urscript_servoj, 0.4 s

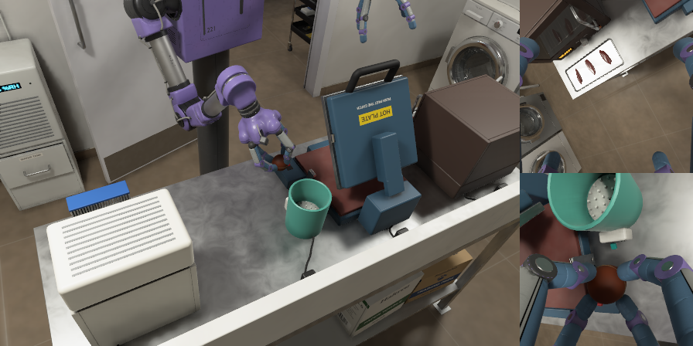R joints 25 -5 115 79 -153 -125, 611 -153 1045, 39 32 -86, -84 -26 -48, 42, tips 0 -30 178, 31 0 177, 0 31 177, -31 0 177. L joints 17 126 130 -96 80 -74, 466 414 1262, 41 15 -90, 5 -99 -14, 195, tips 0 110 179, 110 0 179, 0 -110 179, -110 0 179. Camera 1226 -760 1881, -52 45 -72, 61 79 6
servoj([0.4288, -0.0893, 2.0128, 1.3747, -2.6651, -2.1886]) # right
rq_move(200) # right
set_thumb([0.000, -0.030, 0.178]) # right
set_index([0.031, 0.000, 0.177]) # right
set_middle([0.000, 0.031, 0.177]) # right
set_ring([-0.031, 0.000, 0.177]) # right
servoj([0.3023, 2.1904, 2.2711, -1.6795, 1.3952, -1.2859]) # left
rq_move(0) # left
set_thumb([0.000, 0.110, 0.179]) # left
set_index([0.110, 0.000, 0.179]) # left
set_middle([0.000, -0.110, 0.179]) # left
set_ring([-0.110, 0.000, 0.179]) # left

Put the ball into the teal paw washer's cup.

servoj([0.7348, -0.1319, 1.6464, 1.3269, -2.7728, -2.1995]) # right
rq_move(220) # right
set_thumb([0.000, -0.020, 0.173]) # right
set_index([0.017, -0.002, 0.171]) # right
set_middle([0.000, 0.017, 0.171]) # right
set_ring([-0.016, -0.001, 0.171]) # right
servoj([0.3028, 2.1885, 2.2706, -1.6793, 1.3956, -1.2870]) # left
